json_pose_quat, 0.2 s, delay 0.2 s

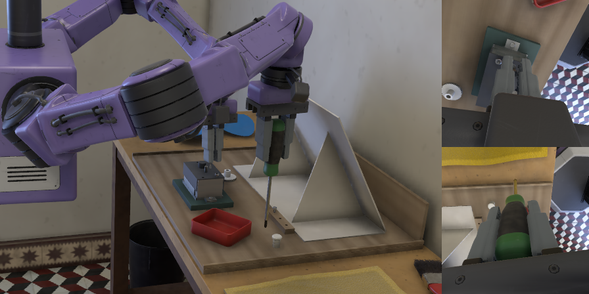R 452 -246 1074, 0 1 -100, -98 -20 0, 30. L 434 54 953, 2 -13 -99, -98 -21 0, 8. Base. Camera 29 -1315 1486, 28 90 -34, 96 -27 7
{"right": {"position": [0.452, -0.246, 1.074], "rotation": [0.004, -0.774, 0.633, 0.001], "gripper": 0.030}, "left": {"position": [0.434, 0.054, 0.953], "rotation": [0.042, 0.776, -0.628, 0.049], "gripper": 0.008}, "base": [0.000, 0.000, 0.000]}

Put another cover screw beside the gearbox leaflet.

{"right": {"position": [0.453, -0.247, 1.074], "rotation": [0.004, -0.774, 0.633, 0.002], "gripper": 0.000}, "left": {"position": [0.506, -0.001, 0.931], "rotation": [0.014, 0.953, -0.297, 0.048]}}
